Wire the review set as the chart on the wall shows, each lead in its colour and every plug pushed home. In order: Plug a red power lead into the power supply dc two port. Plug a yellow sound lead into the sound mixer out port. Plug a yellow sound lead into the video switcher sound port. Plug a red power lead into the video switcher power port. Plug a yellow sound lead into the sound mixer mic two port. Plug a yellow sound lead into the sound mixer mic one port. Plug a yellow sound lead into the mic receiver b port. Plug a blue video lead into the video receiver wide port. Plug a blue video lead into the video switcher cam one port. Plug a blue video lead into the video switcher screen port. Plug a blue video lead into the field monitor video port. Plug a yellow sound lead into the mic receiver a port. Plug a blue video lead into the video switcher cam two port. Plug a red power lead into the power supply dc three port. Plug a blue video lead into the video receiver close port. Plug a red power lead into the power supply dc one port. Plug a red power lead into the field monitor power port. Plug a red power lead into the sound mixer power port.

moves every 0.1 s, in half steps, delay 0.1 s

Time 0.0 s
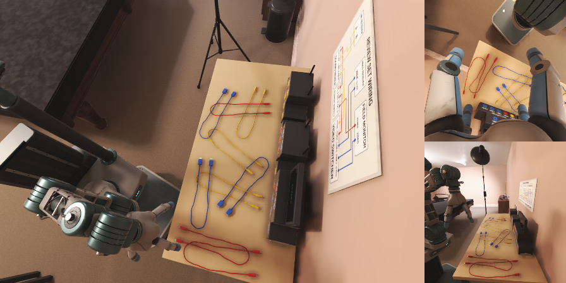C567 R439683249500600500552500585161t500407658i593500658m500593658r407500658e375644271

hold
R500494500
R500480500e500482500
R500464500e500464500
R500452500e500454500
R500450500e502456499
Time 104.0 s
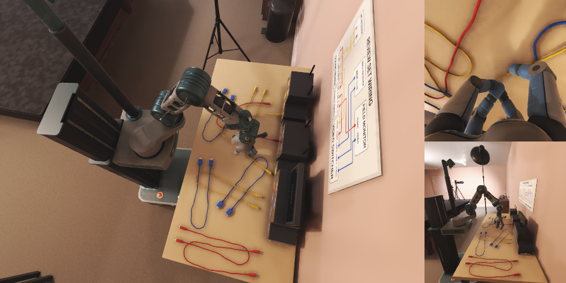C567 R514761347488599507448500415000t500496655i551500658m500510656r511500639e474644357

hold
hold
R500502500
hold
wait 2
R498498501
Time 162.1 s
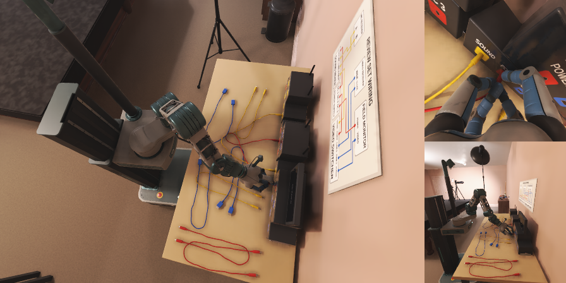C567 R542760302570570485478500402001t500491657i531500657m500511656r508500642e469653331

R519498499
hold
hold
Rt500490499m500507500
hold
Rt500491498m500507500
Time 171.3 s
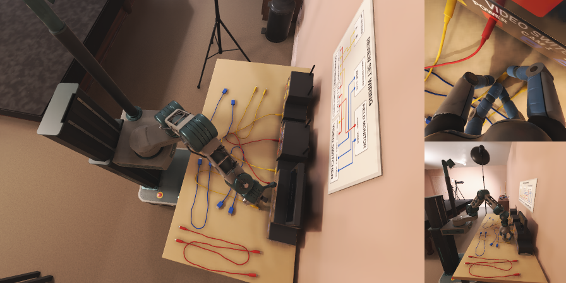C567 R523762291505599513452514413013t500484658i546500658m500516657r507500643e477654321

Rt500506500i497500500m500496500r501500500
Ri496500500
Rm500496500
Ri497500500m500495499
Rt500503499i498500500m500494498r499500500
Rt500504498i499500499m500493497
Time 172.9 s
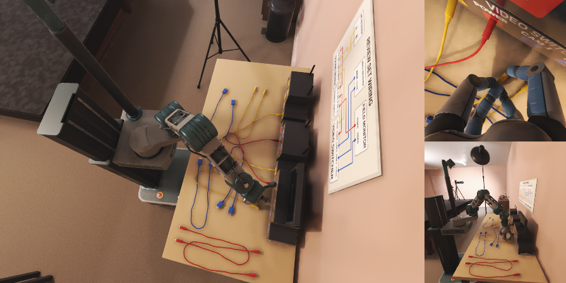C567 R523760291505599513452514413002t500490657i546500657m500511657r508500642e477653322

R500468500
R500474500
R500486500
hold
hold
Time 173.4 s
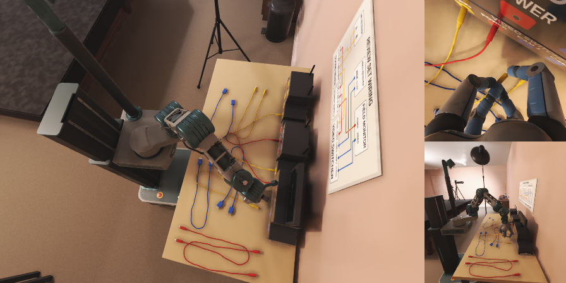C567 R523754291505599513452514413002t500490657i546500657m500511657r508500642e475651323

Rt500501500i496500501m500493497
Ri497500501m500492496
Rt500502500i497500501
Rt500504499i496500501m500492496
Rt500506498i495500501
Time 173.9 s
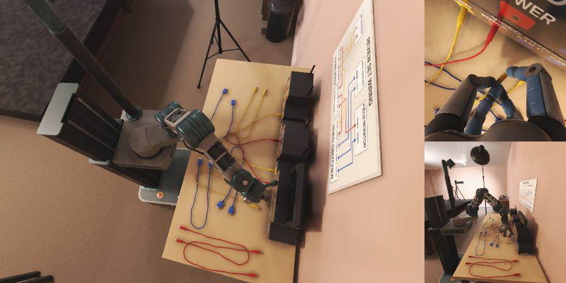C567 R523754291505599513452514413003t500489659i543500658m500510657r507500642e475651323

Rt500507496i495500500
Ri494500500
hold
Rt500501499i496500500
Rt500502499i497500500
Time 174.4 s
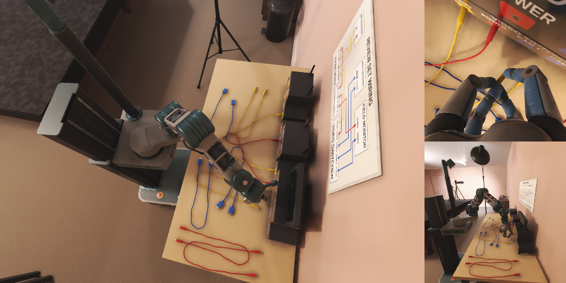C567 R523754291505599513452514413003t500489658i537500659m500511657r507500642e475651323

Rt500503498i496500500
Rt500506497
Rt500507496i496500499
R499498502t500508495i496500499
R503496511499500498500
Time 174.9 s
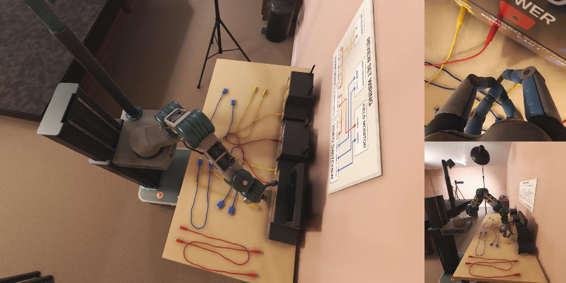C567 R523754291505599513452514413002t500490657i533500658m500511657r507500642e475651323

R505494524
R511490547498498493500t500501501m500493497
R516486567495496490500i497500499m500492496
R519482587493494488500t500503501i496500499
R521480600492494485500t500505499i496500499m500492496
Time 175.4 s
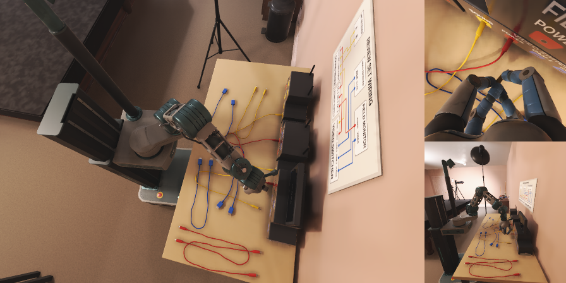C567 R527751305512599510456514412003t500488659i530500658m500510657r507500642e472646334

R524480605492494485500t500507497
R525480607492494485500t500506496
R525484607492494485500
R525490607492494483500
R524494609492494483500
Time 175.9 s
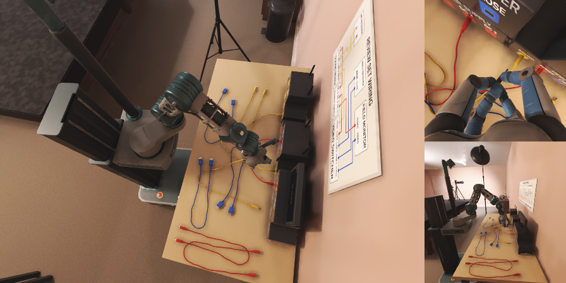C567 R533747332525597503462513408002t500489658i528500657m500510657r507500642e466640355

R526496610492494485500
R526498610490494485500
R527500608490494485500e484504570
R524502609490494485500e486508569
R524504609490494485500e489510568
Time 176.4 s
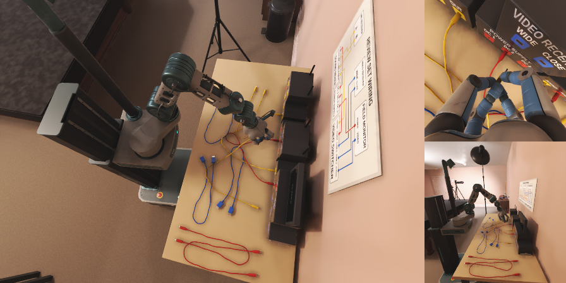C567 R541747361539592497469510405002t500489658i528500657m500510657r507500642e462640372

R525506607490494485500
R525508607490494485500
R525514607490494485500
R525516607490496485500
R526518605490496485500
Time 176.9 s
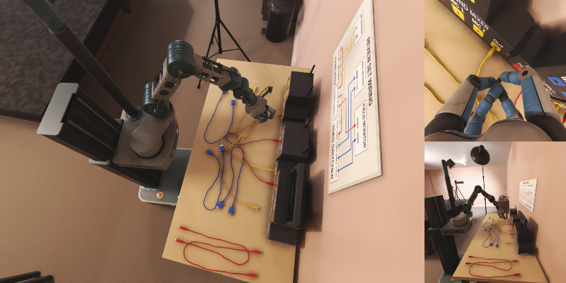C567 R548749389551586491475505403002t500490658i528500657m500510657r507500642e462645390

R525520599490496485500
R528526583491496487500
R527530564493496490500
R526532539494498492500
R524532519
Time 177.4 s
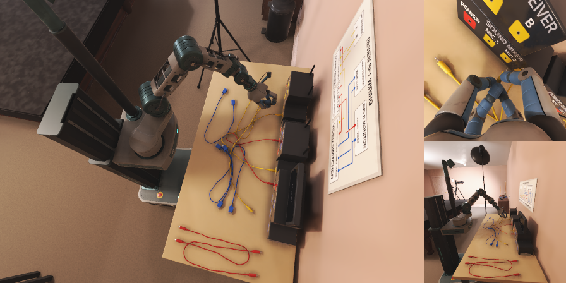C567 R555756409559579487478500402002t500490658i528500657m500510657r507500642e466655404

R519526506
R513518500
hold
hold
hold
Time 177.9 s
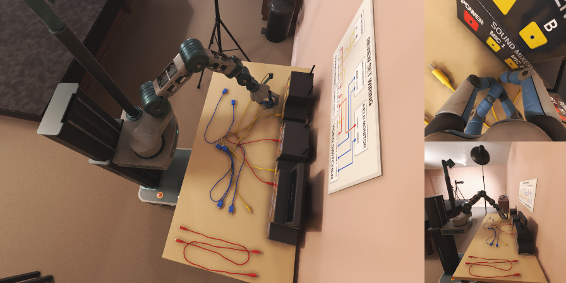C567 R558760409560579487478500402002t500490658i528500657m500510657r507500642e470659405

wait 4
R502500499
R507498498
R511496497
R514494496
R511496497
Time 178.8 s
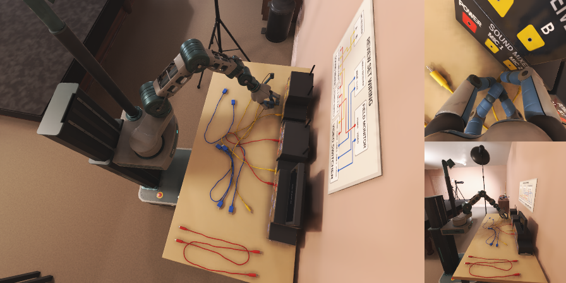C567 R560759409560579487478500402002t500490658i528500657m500510657r507500642e471659404

R507498498
hold
hold
hold
R502500499499500498500
R504498499
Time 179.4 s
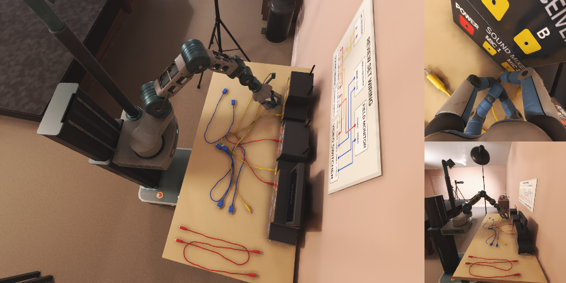C567 R561759408561578486478500402002t500490658i528500657m500510657r507500642e471659404

R506498500
R507500498
R507500498
R507500498
hold
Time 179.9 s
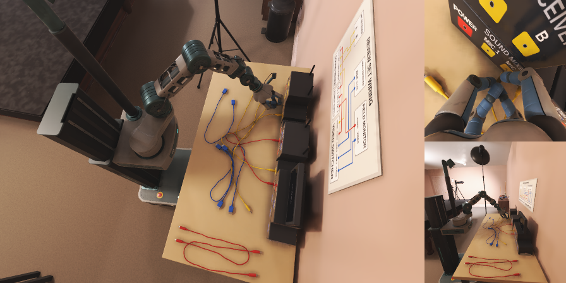C567 R562759408561578486478500402002t500490658i528500657m500510657r507500642e472660404

hold
Rt500502499
Rt500502498
Rt500503497
R501500498t500505496
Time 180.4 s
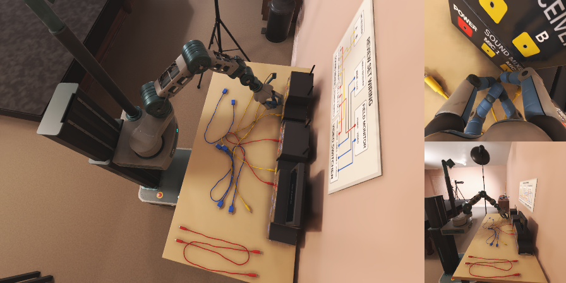C567 R562759408561578486478500402003t500489658i527500657m500510657r507500642e472660404

R498500499500502500500t500506496
R494502500t500508497
R493502504500502500500
Rt500502501
R498500499t500502501
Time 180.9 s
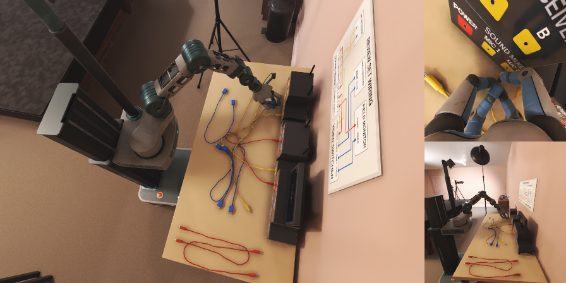C567 R561759408561578485477500403002t500489658i528500657m500511658r507500642e471660405

Rt500503500
Rt500505498
Rt500506496
Rt500504497
R502500501
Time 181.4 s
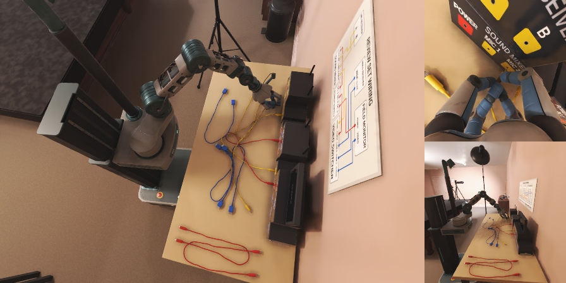C567 R561760408561578485477500403002t500489658i527500657m500510657r507500642e471660405

R504500501
R506500500
R507498498
R507498498
R504500499502500501500
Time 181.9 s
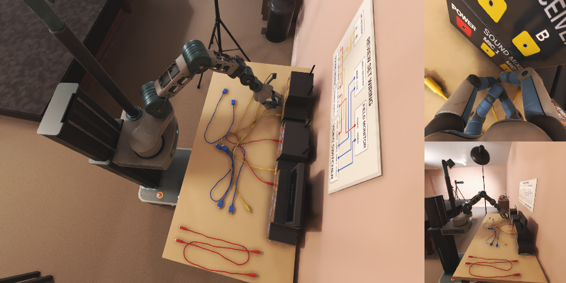C567 R562759408561578485477500403002t500489658i527500657m500510657r507500642e472660404

hold
R500500500
hold
Rt500502499m500493496
R500500500497500495500t500503498m500489494
R498500499497500489500t500505497m500487492
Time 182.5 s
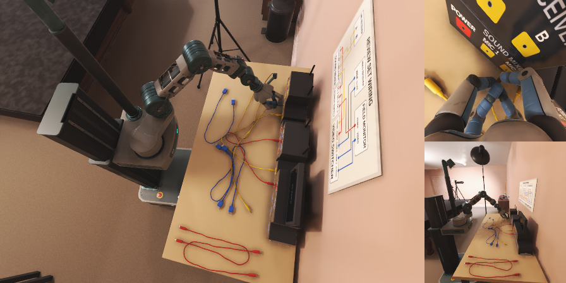C567 R563760408561578486477500403003t500489658i527500657m500510657r507500642e472661405

R498498501495500482500t500506496m500485492
R500498500495500480500t500508495m500485491
R502500501496500484500t500509495
R504502499
hold
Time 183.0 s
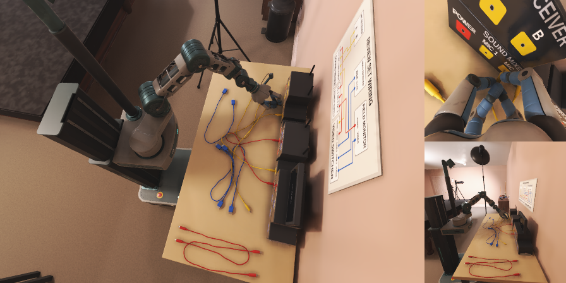C567 R563759408570569483477500403001t500489657i527500657m500509657r508500642e470663408

R502498499501500498500
hold
hold
hold
R507500498
R512500495
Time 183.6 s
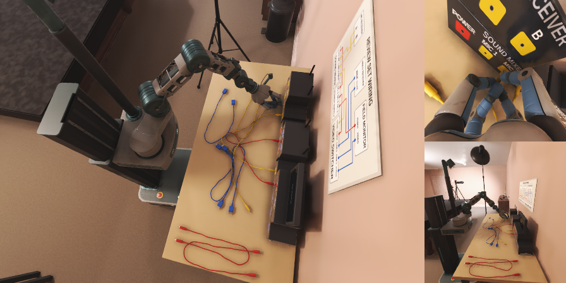C567 R563759408571568483477500403001t500489657i527500657m500509657r508500642e470663408

R514500494
R517498492t500502500m500494497
R517498492t500503500m500491495
R519496491t500504500m500487493
R520498487499502498500t500506499m500485491
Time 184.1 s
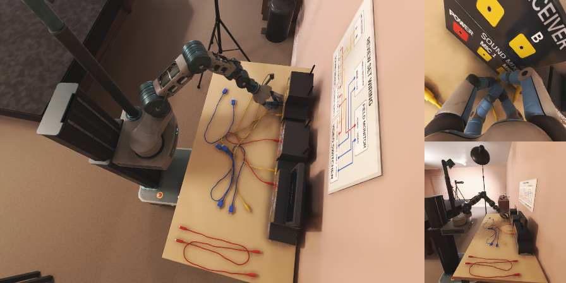C567 R565760408571569484477500403002t500489659i527500657m500509657r508500642e472663407

R519498485t500507498
R518502487t500508496
R517500490
hold
R517498490
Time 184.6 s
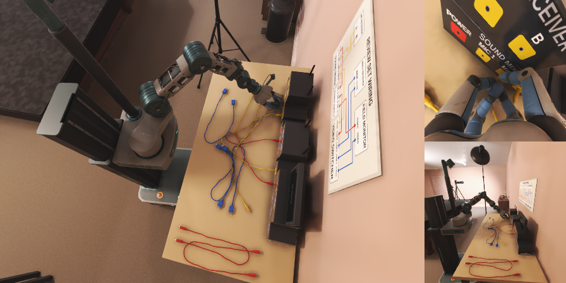C567 R566760407571568483477500403001t500490658i527500657m500510657r508500642e472664407

R520496489
hold
R518496489501502498500t500501498m500494497
Rm500490495
Rt500503497m500487493
R517496490t500502497m500490494
R517496492t500491498m500507500
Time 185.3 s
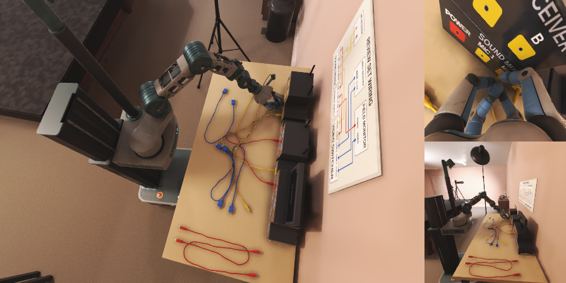C567 R566760407571569483477500403002t500488657i527500657m500509656r508500642e473664407

Rt500491498m500507500
Rt500490498m500507500
Rt500494502m500507500
Rt500500503m500506500
Rt500503502m500503500
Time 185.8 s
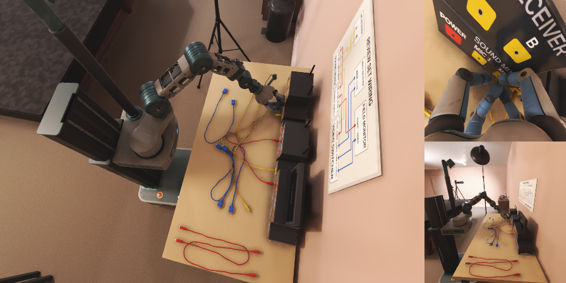C567 R568759406571568483476500403024t500476657i523500655m500519656r507500643e473664406

hold
Rt500502500
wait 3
R501500498
R494498498
R483490501
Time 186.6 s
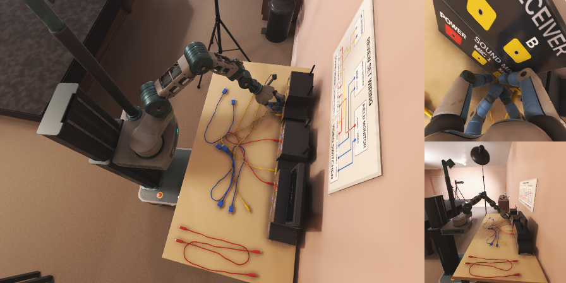C567 R568759406571568483476500403021t500480658i524500656m500520656r507500642e473664406

R471484506499500502500
R461476512497496503500m500500501
R456468514493492508500
R457462519487484517500
R464460523481476528500
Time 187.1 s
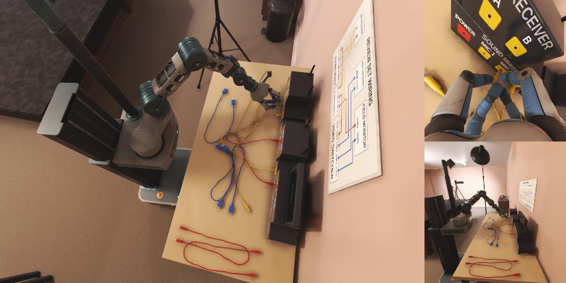C567 R559753409569570483481496402021t500480658i527500657m500520657r507500643e465656407

R478462527475462536500
R490466528471452544500
R495474530471446548500
R497482530475440549500
R497492530480436548500e543520490
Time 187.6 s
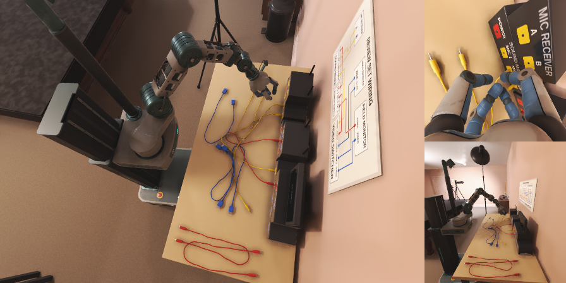C567 R553745416547587488525474407021t500480658i527500657m500520657r507500643e467651403

R497502530484434547500
R497512532488434547500
R500520529493434544500
R499524525497440539500
R498524522501450534500
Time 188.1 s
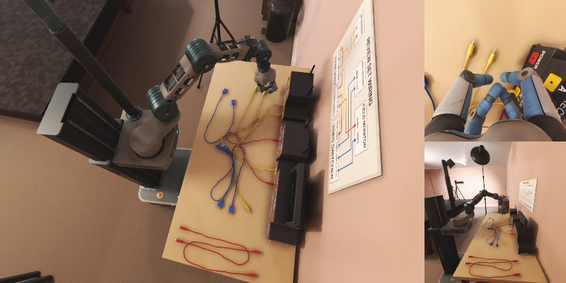C567 R552748425514599495580486442021t500480658i527500657m500520657r507500643e481662401

R497518516503464524500
R500512508504476516500
R499506504502486507500
hold
hold
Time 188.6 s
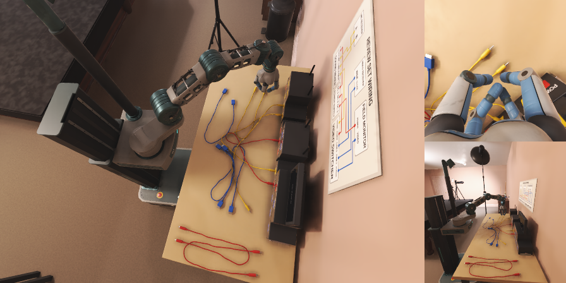C567 R551751428499600497593499463021t500480658i527500657m500520657r507500643e488669400

hold
Rt500504500i509500500m500496500
hold
Ri509500500
Ri511500500
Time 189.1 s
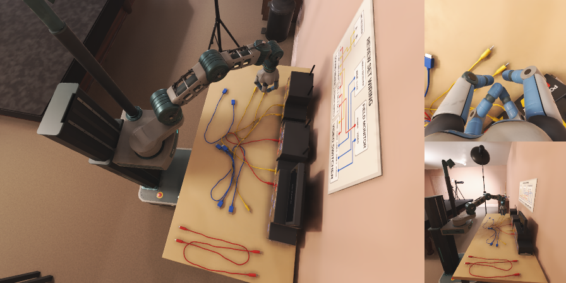C567 R551751428499600497593500463014t500484658i535500657m500517657r507500643e488669400

Ri510500500
hold
hold
hold
hold
R500514500502504501500
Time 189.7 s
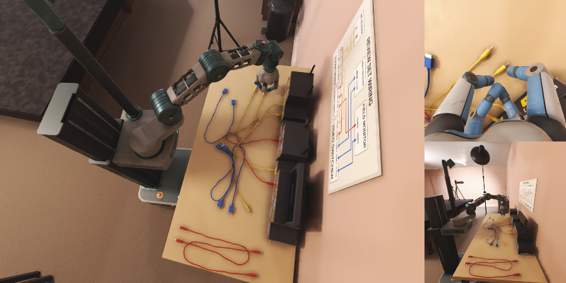C567 R551751428499600497593500463013t500484658i545500657m500516657r507500643e488669400

R499530502502508501500
R499538502500508500500
R499534502500506500500
R499526502
R500520500
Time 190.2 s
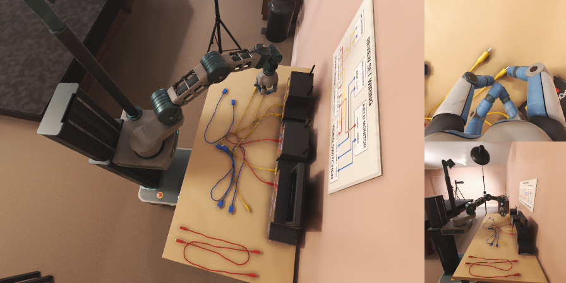C567 R550759428499600498591500458013t500484658i545500657m500516657r507500643e489672400

R500514500
R500512500
R501508502
R501506502i500500501
hold
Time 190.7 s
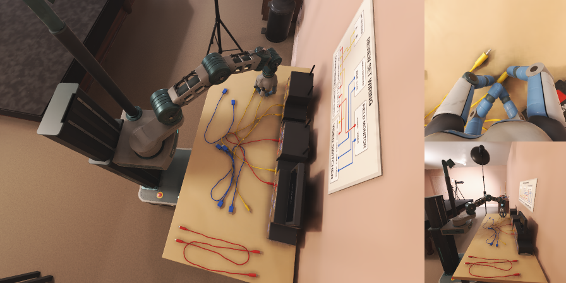C567 R551762429499600498591500458013t500484657i545500657m500516657r507500643e490674401

hold
hold
Rt500505500m500496500
Rr500500501
Rt500505500
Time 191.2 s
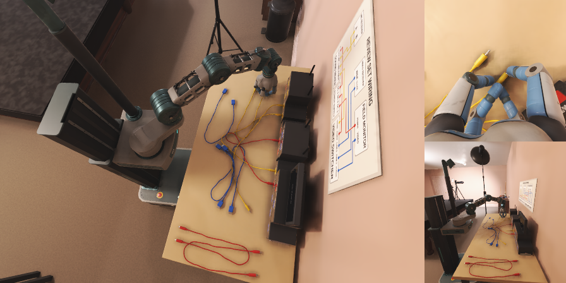C567 R551762429499600498591500458009t500487658i545500658m500515657r507500643e490674401

Ri501500499m500495499
Rm500495498r500500501
Rt500503499m500495498
Rt500505498m500494498r499500501
Rt500506498r498500501
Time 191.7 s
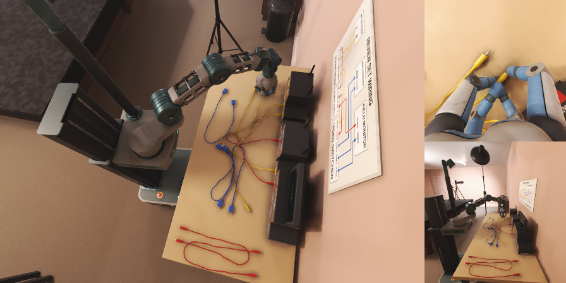C567 R551762429499600498591500458004t500489658i545500657m500512657r508500643e490674401

Rt500507497i500500501r497500501
Rt500507496i499500501m500492496
hold
hold
R500496500t500500499r500500501
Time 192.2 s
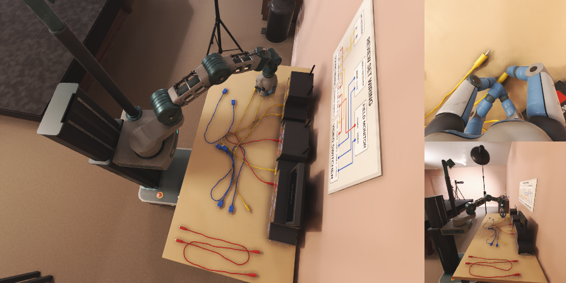C567 R551762429499600498591500458002t500490658i545500658m500511657r507500643e490674401

R500490500
R501476498t500502499i501500500m500492496
R501466498t500504499i501500500m500492496
R498466499t500506498
R500474500t500508497
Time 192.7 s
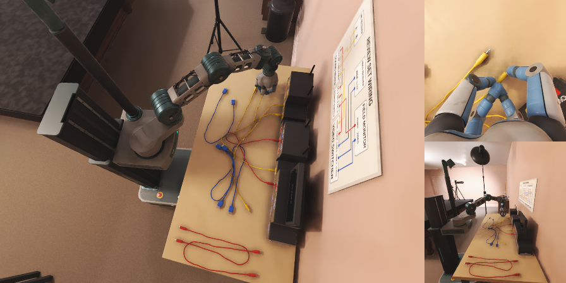C567 R551757429499600498591500458003t500489658i545500658m500511657r508500643e489671400

R500486500
hold
Rt500501499
Rt500501498
Rt500502497i495500500
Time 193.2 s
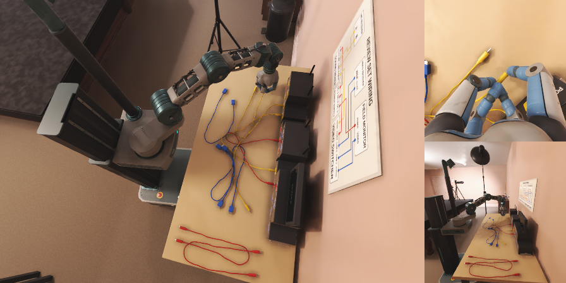C567 R551754429499600498591500458003t500489658i545500658m500511657r507500643e489671400

Rt500504497i496500501
Rt500507497i496500501
Rt500508497i496500501
Rt500508498i495500500r499500500
Ri494500500
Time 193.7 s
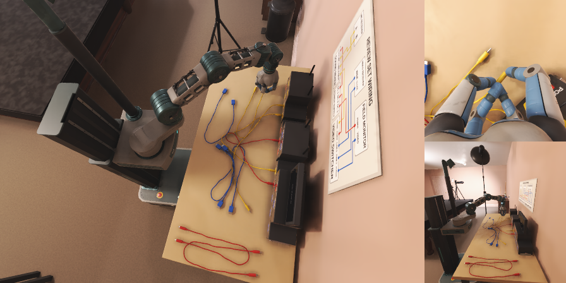C567 R551754429499600498591500458002t500490658i542500659m500511657r508500643e489671400

Rt500508497
hold
hold
hold
R500494500499508496500
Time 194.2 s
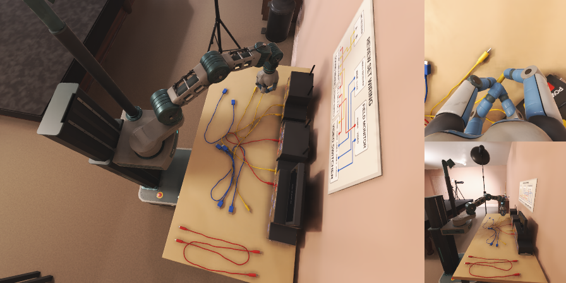C567 R551754429499600498591500458002t500490658i537500659m500511658r507500643e489671400

R501490498500516492500
R501484498500528485500
R506480495498542479500
R506476495500552473500
R506474493503560468500e448462522
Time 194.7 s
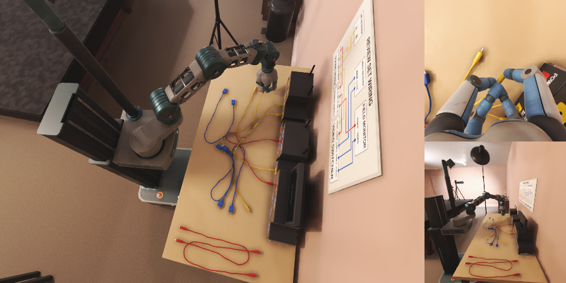C567 R552751428511599497577489437002t500490658i537500659m500511658r507500643e481663402

R506480493506562464500
R506488495510562465500
R506500493513560464500
R507508492517560463500
R506516495519558462500
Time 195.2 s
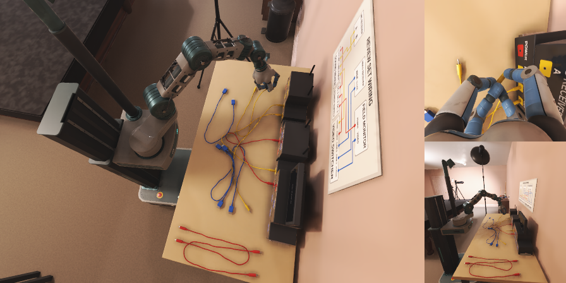C567 R554748426537592492527480406002t500490658i537500659m500511658r507500643e470657407

R507522496521554462500
R512530493522546467500
R517536492519536472500
R519540493514524481500
R520536495508514488500t500500499i498500500
